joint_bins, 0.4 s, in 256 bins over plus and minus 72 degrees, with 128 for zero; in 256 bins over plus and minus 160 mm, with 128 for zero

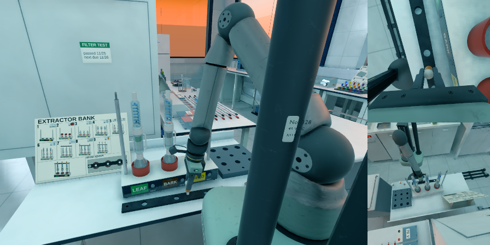R joints -26 41 13 135 34 1 -96, 308 249 71, -2 17 -99, 99 13 0, 21. Torso joints 567. Base. Camera -281 272 569, 93 0 -36, 0 -100 1

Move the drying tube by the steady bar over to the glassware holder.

125 110 117 134 136 141 126 0 128 128 128 128
